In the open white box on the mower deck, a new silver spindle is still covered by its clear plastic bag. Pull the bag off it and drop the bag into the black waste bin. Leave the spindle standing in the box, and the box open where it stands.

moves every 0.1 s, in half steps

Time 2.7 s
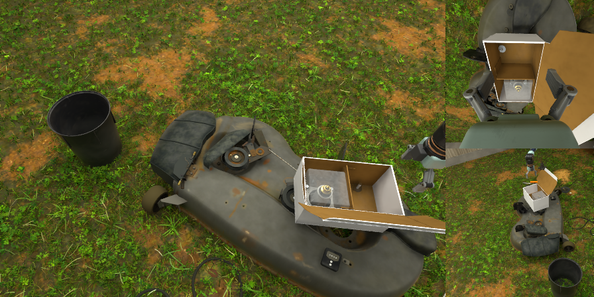C555 R641685357500600500494500400096e695610306

hold
B504498500
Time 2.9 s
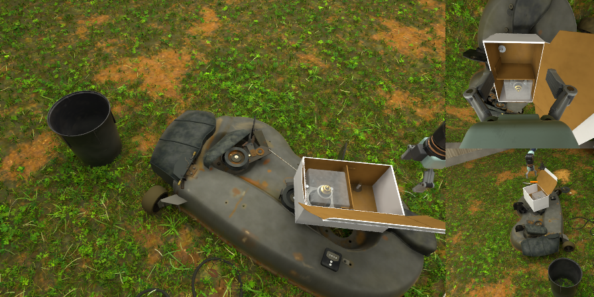C555 R641685357500600500494500400096e695610306

B514492500
B527484500
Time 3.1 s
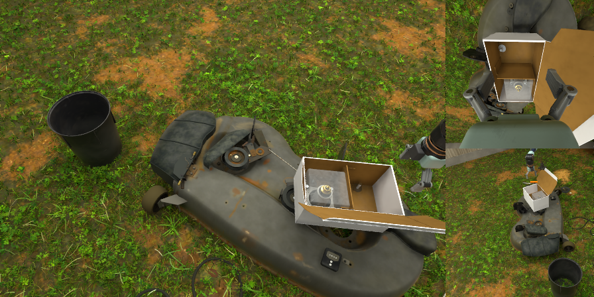C555 R639685359500600500494500400096e693610307

B539478500
B547473500
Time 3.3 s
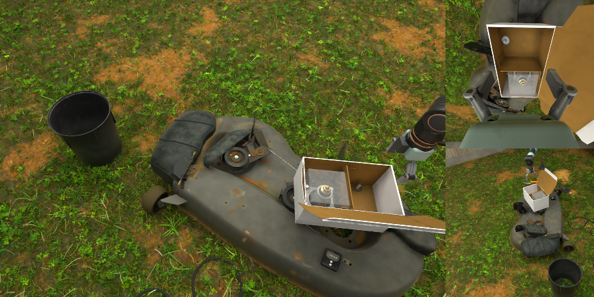C555 R629685365500600500494500400096e686610312

B551471500
B549472500
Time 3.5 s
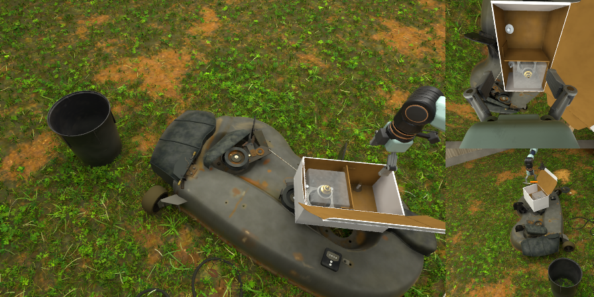C555 R618685372500600500494500400096e675610319

B544475500
B534480500
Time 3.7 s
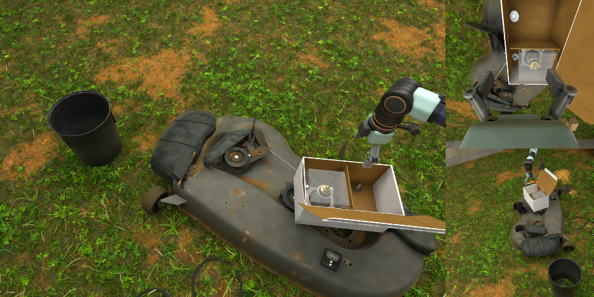C555 R609685378500600500494500400096e666610325

B522488500
hold
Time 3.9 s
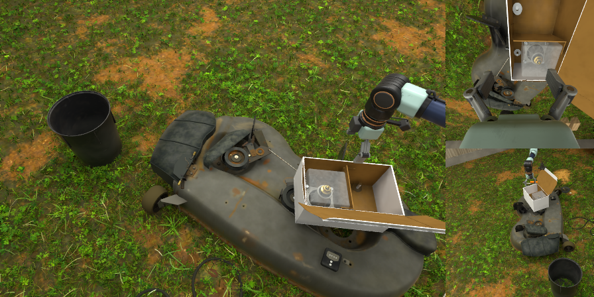C555 R605685381500600500494500400096e660610328

hold
hold
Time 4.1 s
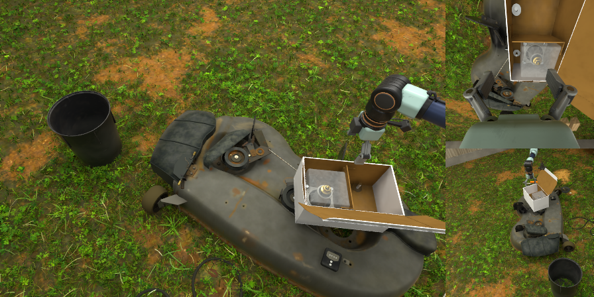C555 R607685379500600500494500400096e660610328

hold
hold
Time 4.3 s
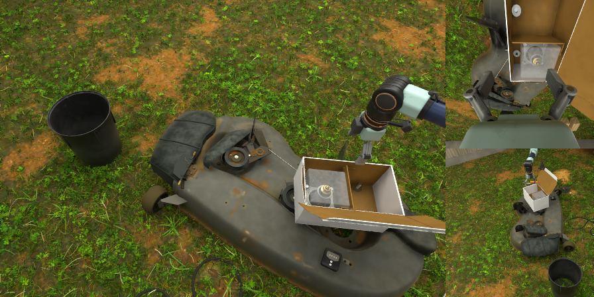C555 R606685380500600500494500400096e660610328

hold
hold
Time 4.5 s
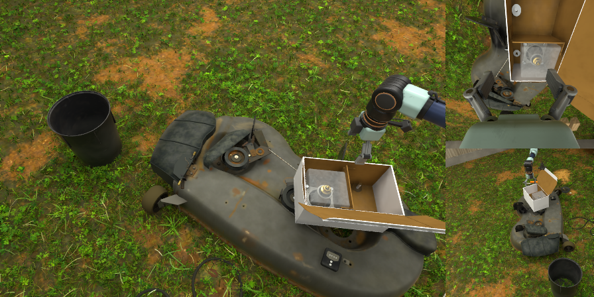C555 R606685380500600500494500400096e660610328

hold
hold
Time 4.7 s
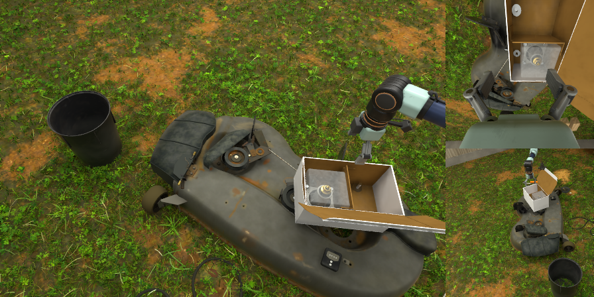C555 R606685380500600500494500400096e660610328

R497526492500502500466
R495554485500504500500
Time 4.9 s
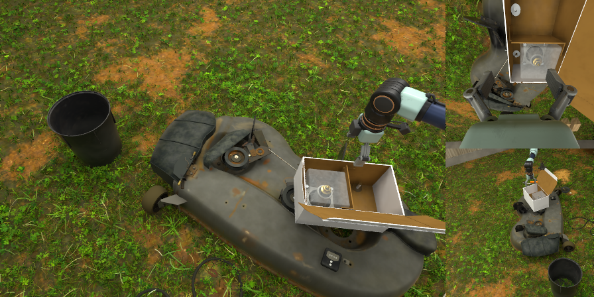C555 R606689379500600500493500400094e660610328

R493572480500506500500
R494576478500506500500
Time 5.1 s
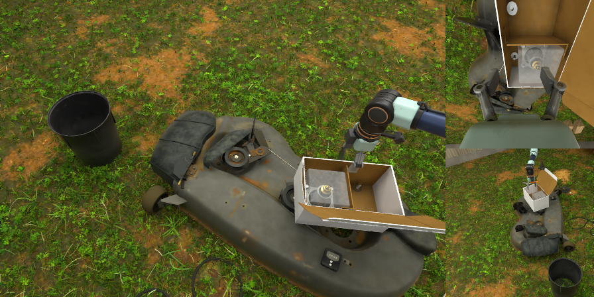C555 R605697377501600500491500400071e659610330

R496570479500506500500
R496554483501506503500
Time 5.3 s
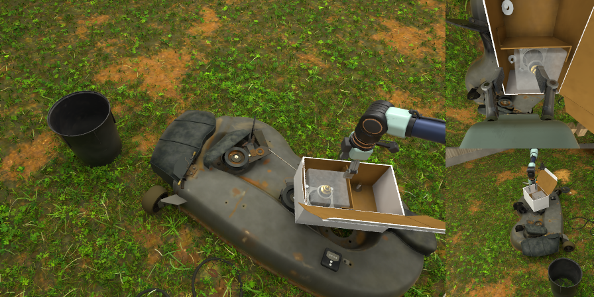C555 R605704374501600500489500401062e656609331

R498530490
hold
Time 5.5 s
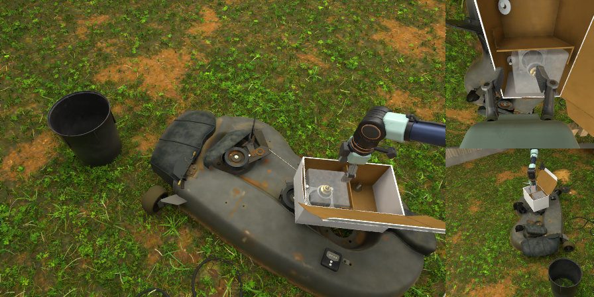C555 R605706374500600500488500401062e655609332

R500500500
hold
R500504500
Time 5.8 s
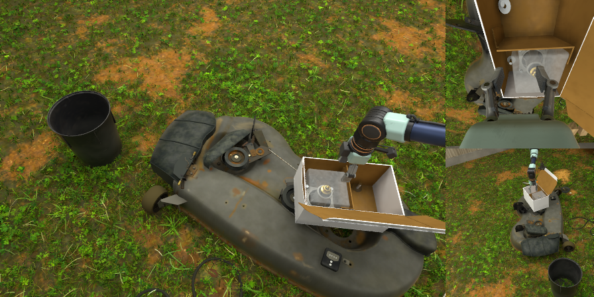C555 R605706374500600500488500401062e656609332

R498522499
R498542499500498500500
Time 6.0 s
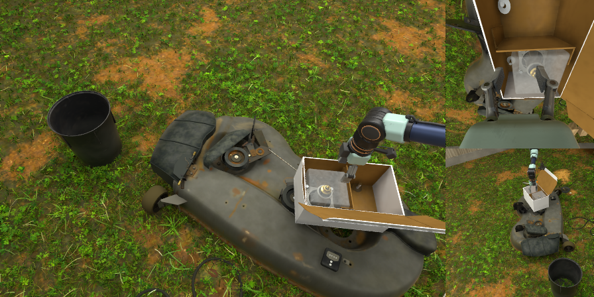C555 R605708374500600500488500401062e654609333

R498554499
R500552500
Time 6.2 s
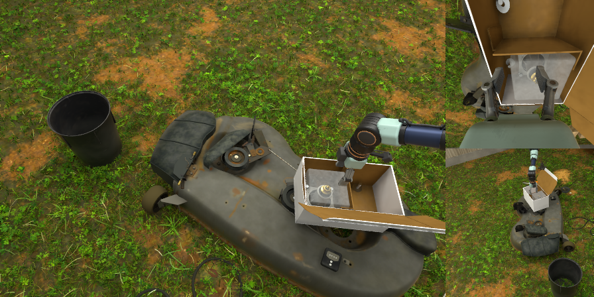C555 R604714374500600500489500401062e651608336

R500542500
R503532499
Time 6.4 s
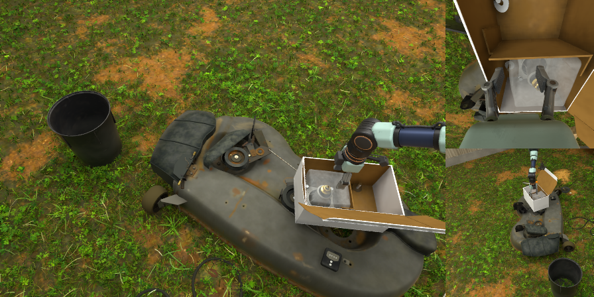C555 R604719374500600500489500401062e646607339

R501516498
R500504500
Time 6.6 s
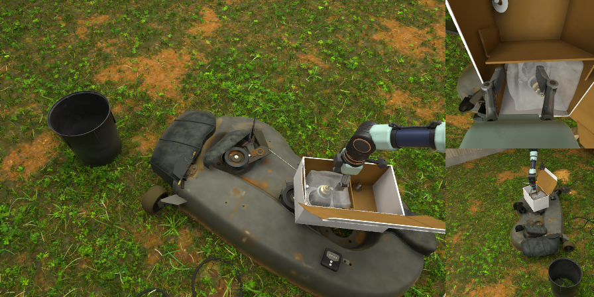C555 R605721373500600500489500401062e644606341

hold
R500500500500500500460
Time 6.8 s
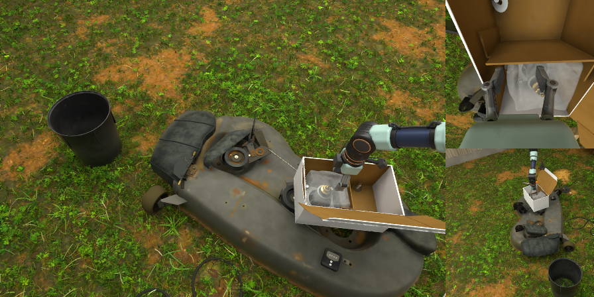C555 R605721373500600500489500401062e644606341

R500500500500500500460
R500500500500500500460
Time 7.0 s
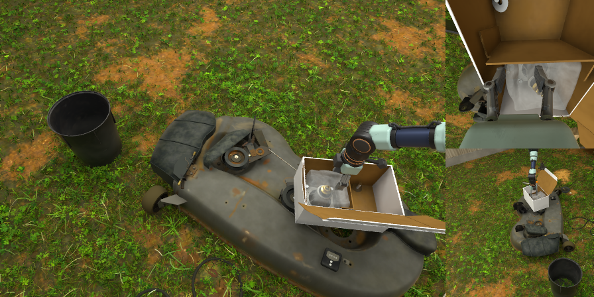C555 R604721373500600500489500401052e644606341

R500500500500500500490
R500500500500500500490
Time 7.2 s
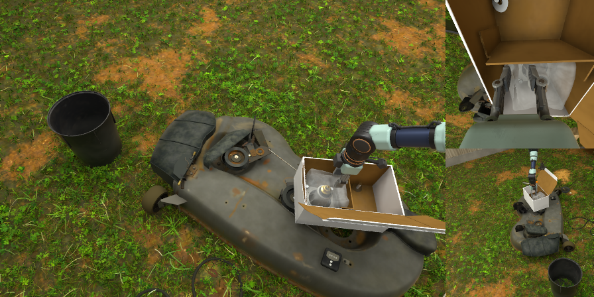C555 R604721373500600500489500401037e644606341

R500500500500500500463
hold
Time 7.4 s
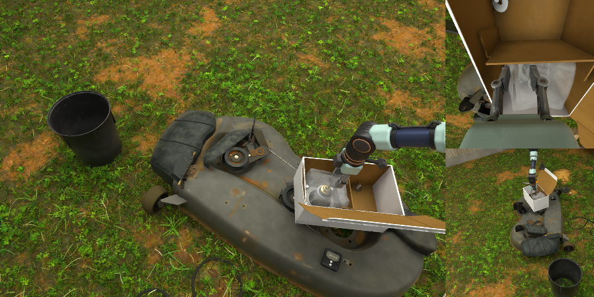C555 R604721373500600500489500401033e644606341

hold
hold
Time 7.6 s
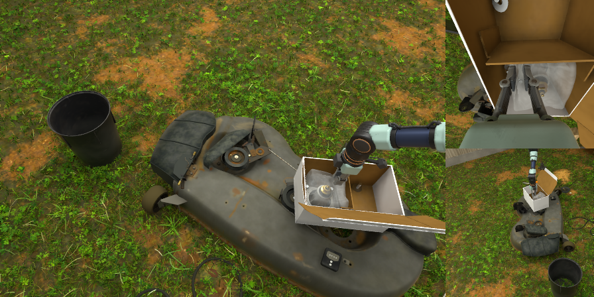C555 R604721373500600500489500401008e644606341

hold
hold
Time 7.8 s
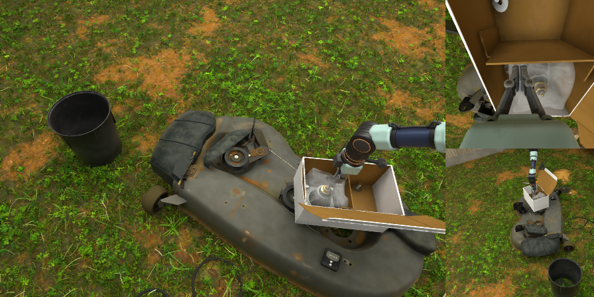C555 R604721373500600500489500401002e644606341

hold
R500496500
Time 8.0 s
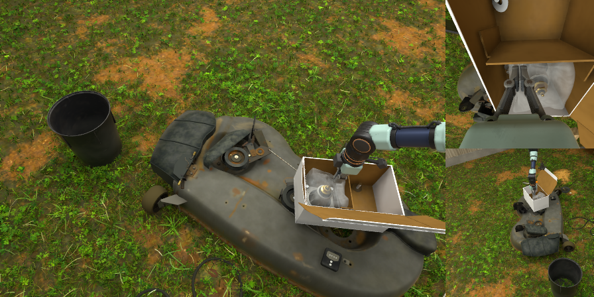C555 R604721374500600500489500401002e644606341

R500476500
R500452500
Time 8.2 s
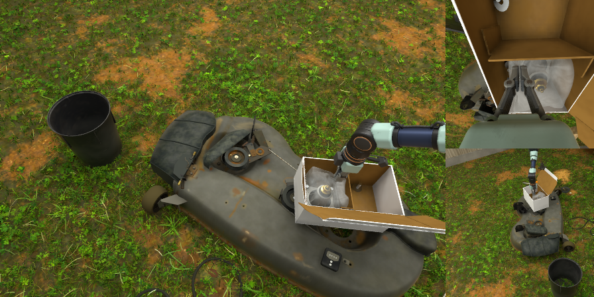C555 R604718374500600500489500401002e647607339

R503426499
R501408498
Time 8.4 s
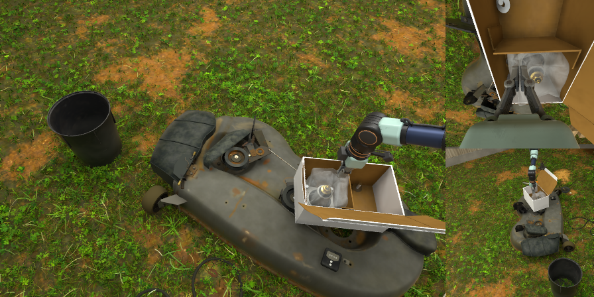C555 R605709373499600500489500401002e653609334

R500396500
R499396502
